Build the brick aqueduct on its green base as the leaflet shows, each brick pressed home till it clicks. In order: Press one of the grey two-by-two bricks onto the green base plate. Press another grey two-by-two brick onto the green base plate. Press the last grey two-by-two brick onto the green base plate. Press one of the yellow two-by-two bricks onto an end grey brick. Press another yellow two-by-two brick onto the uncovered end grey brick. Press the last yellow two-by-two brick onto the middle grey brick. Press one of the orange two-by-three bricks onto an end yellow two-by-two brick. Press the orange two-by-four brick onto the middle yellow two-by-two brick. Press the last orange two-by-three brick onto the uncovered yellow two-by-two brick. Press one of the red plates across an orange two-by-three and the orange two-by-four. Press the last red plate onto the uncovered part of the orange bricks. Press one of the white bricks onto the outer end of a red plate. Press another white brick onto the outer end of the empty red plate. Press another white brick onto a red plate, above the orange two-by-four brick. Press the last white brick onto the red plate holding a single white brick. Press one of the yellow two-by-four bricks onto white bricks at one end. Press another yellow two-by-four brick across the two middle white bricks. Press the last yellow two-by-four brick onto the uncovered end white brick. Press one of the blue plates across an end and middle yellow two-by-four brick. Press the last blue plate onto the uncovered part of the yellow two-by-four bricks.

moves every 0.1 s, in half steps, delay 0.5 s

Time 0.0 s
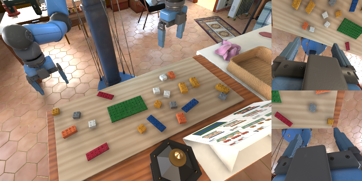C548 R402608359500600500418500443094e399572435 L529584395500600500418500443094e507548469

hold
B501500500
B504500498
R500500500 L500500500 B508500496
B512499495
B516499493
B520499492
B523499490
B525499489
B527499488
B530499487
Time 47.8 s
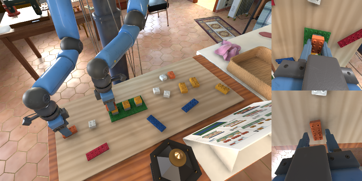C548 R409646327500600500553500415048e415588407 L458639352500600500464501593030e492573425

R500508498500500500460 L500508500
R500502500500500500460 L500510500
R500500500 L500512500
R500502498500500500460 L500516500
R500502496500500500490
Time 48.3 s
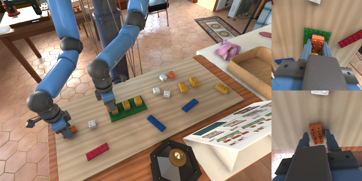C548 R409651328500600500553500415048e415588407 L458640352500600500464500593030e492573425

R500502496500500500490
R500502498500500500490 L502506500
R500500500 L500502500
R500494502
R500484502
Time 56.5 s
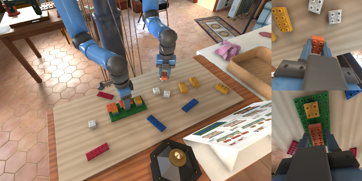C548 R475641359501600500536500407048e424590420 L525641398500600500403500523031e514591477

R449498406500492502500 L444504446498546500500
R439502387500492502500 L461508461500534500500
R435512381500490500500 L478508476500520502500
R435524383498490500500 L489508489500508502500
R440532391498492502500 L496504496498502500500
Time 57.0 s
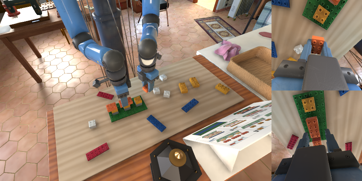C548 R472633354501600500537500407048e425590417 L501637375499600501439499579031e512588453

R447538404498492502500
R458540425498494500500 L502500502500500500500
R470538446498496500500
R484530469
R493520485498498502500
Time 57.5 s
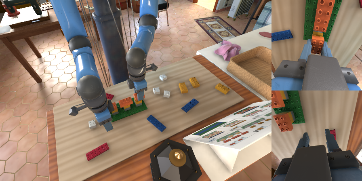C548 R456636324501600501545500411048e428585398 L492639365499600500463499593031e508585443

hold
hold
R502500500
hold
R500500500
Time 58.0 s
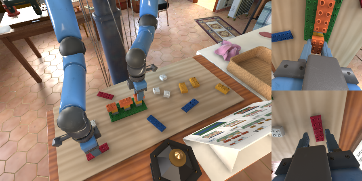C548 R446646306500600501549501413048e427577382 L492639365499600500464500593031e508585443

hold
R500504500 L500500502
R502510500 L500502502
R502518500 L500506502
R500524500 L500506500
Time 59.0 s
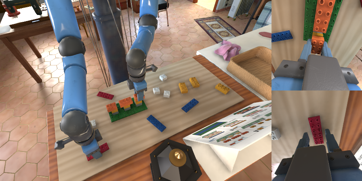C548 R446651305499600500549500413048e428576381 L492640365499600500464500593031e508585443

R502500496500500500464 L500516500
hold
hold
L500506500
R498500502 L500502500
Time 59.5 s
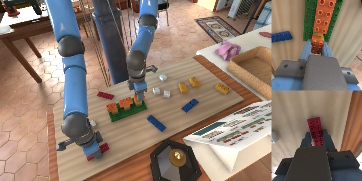C548 R446653305500600500549500413031e428575380 L492641365499600500464500593031e508585443

R498492502 L500500500
R500484500 L500500502
R500474500
R500470502
R500474502
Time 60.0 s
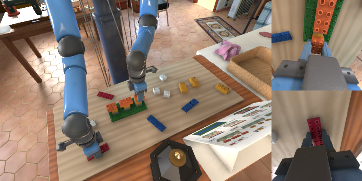C548 R446653304500600500549500413031e428575380 L492642365499600500464500593031e508585443

R500482500
R500490500
hold
hold
R502492506 L500500500500500500517
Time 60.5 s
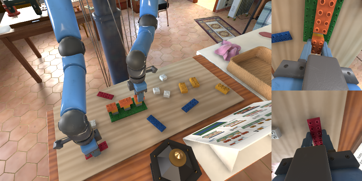C548 R446648305500600500549500413031e428576381 L492642365499600500464500593031e508585444

R507484517
R515474539500502500500
R523464564500506500500
R531460589500508502500
R538460605500508502500 L500498500
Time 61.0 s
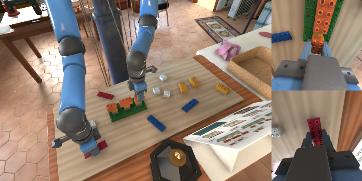C548 R446646305500600500549500413031e428577382 L492642365499600500464500593031e508585444

R539466613502510500500 L500486500
R539474611502510500500 L502472502
R536486603502508500500 L506464506
R533496591502508500500 L511462515
R526504572 L527474534500498498500
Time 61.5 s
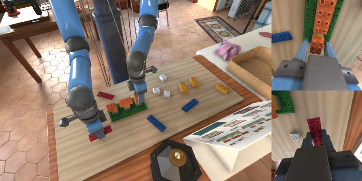C548 R451638318500600499546500411031e427583395 L492642365499600500464500593048e508585444

R518508552500504498500 L546488556500494498500
R510510531 L564498579500492500500
R507510515500502500500 L575504594500492500500
R504508504 L581514599502494500500
L581522599502494498500
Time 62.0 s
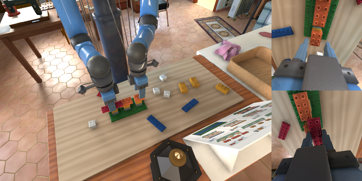C548 R462632349499600500538500407031e424589415 L494633368499600499463500593048e509586445

L573532592500492498500
L564538581500492498500
L549538564
L537536545502498500500
L522528526502498500500
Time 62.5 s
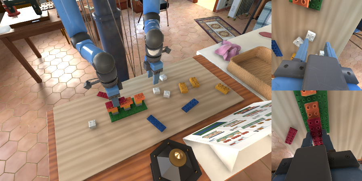C548 R464635354499600500536500407031e422590421 L513635391499600500457500591048e514591467

L511518511500498498500
L504508504
hold
L500500500
hold
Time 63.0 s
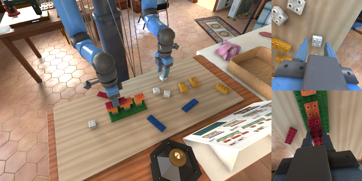C548 R464635354499600500536500407031e422590421 L527644409499600500453500588048e512590486

hold
R500502500 L500506500
R500504500 L500512500
R498504500 L502520500
R498504500 L502526500
R500506500 L500524500
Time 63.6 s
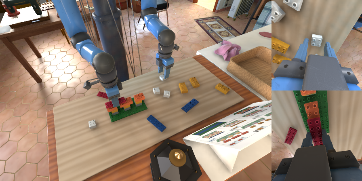C548 R464635354499600500536500407031e422590421 L528646410500600500453500588048e512590488

R500508500 L500516498500498500460
R500508502 L500508498500498500460
R500510502 L500502498500500500460
R500516502
R500520502502500500500 L502500498500500500460
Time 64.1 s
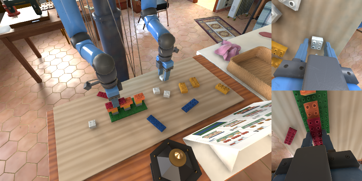C548 R464636354499600500536500407031e422590421 L528651410500600500453500588048e512590488

R500524502 L502502496500500500469
R500528502 L502502494
R500532502
R500536502 L502502494
L502496494
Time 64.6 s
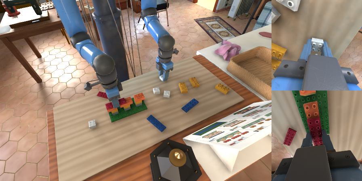C548 R464637354500600499536499407031e422590421 L528653409500600500452500588031e512590487

L500486494
R498526502 L500476496
R500522502 L500470498
R500516502 L500474500
R500510502 L498480500
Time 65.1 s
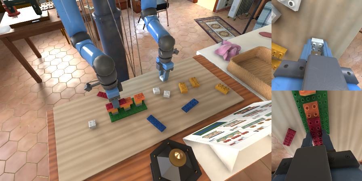C548 R464637354500600499536499407031e422590421 L528652409500600500452500588030e512590487

R500506502 L500488500
R500500502 L500496502
hold
hold
hold
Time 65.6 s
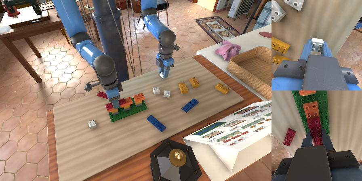C548 R464637354500600499536499407031e422590421 L528646409500600500452500588030e512590487

R500500502500500500517
hold
hold
hold
hold
hold
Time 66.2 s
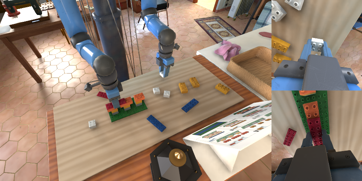C548 R464637354500600500536500407031e422590421 L528645410500600500452500588030e512590488

R498490502
R496476504500504500500
R489470515500512500500
R480476529500522500500
R469486542500532500500
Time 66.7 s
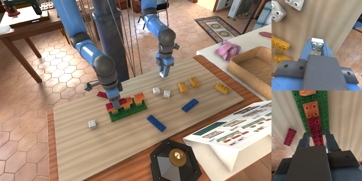C548 R464637354500600500536500407048e421590421 L528645409500600500452500588030e512590488

R460494553500542500500
R455504559500546500500
R455512561502546500500
R457522557502544500500
R462532553500542500500
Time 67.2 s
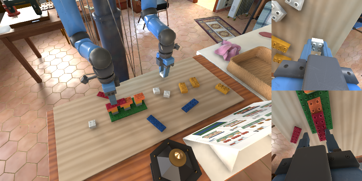C548 R460632359500600500524500403048e420591424 L528645409500600500452500588030e512590488

R469536544500534500500
R475538532500524500500
R482540523500516500500
R491538511500510500500
R498530504
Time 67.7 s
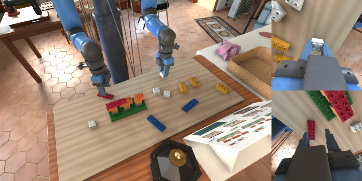C548 R448635375500600500482500402048e410590441 L528645410500600500452500588030e512590488

R500520502
R500512500
hold
hold
hold
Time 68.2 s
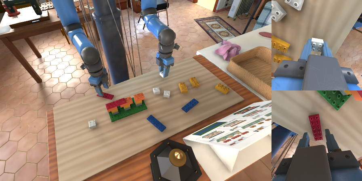C548 R444644381500600500464500407048e404587451 L528645410500600500452500588030e512590488

R500504500
R500510500
R500518500
R500524500
R500520500
R500514502
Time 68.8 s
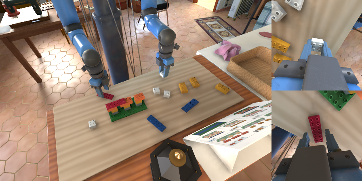C548 R443648381500600500464500407048e404587451 L528645410500600500452500588030e512590488

R500508500
R500502500
hold
R500500500500500500460
R500500500500500500460
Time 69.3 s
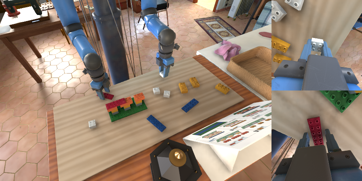C548 R443653381500600500464500407048e404587451 L528645409500600500452500588030e512590488

R500500500500500500460
R500498500500500500460
R500498500500500500469
hold
hold
R500492500
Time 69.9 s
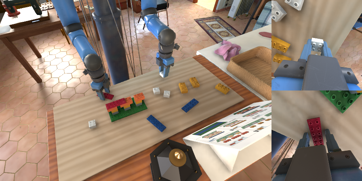C548 R443653381500600500464500407046e404587451 L528645409500600500452500588030e512590488

R500484500
R500476502
R500470502
R500474500
R500482500
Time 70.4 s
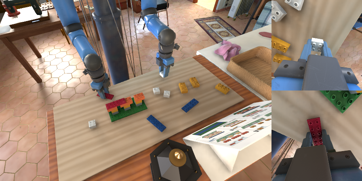C548 R443653381500600500464500407031e404587451 L528645409500600500452500588030e512590488

R500490500
hold
hold
R506488496500498500500
R517474493500492500500
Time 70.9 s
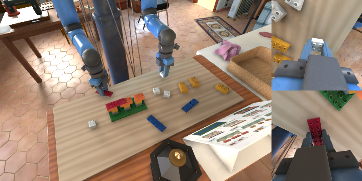C548 R443647382500600500464500407031e404587451 L528645409500600500452500588030e512590488

R539460483500480500500
R562452473500470500500
R587450463500458500500
R604454456502450500500
R608470456502448500500
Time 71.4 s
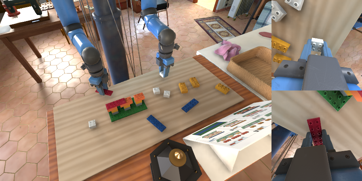C548 R444644381500600500466500406031e404587451 L528645410500600500452500588030e512590488

R602486458500450500500
R587496463498456500500
R571500469498466498500
R548508480500476498500
R527516488500486500500
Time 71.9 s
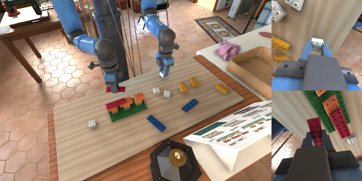C548 R466632372500600500502500400031e413591433 L528645409500600500452500588030e512590488

R512516495500494500500
R504512498
R500506500
hold
hold
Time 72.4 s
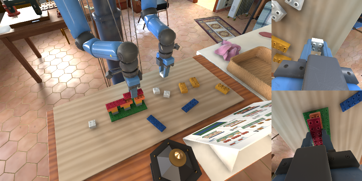C548 R486632364499600500535500406031e428589418 L528645409500600500452500588030e512590488

R500504500502498496500
R498510500502498494500
R498508502502500496500
R498504502
R500502500
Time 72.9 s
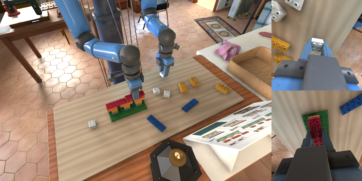C548 R487635363499600500536500407031e429589417 L528645409500600500452500588030e512590488

R498502500
R498506500
R500508500
R500514500
R500518500
R500520500
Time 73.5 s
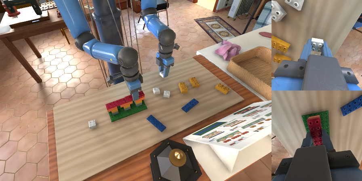C548 R486636363502600501537501407031e429589418 L528645410500600500452500588030e512590488

R498522500
R498528500
R498532500
R498536500
R498540500
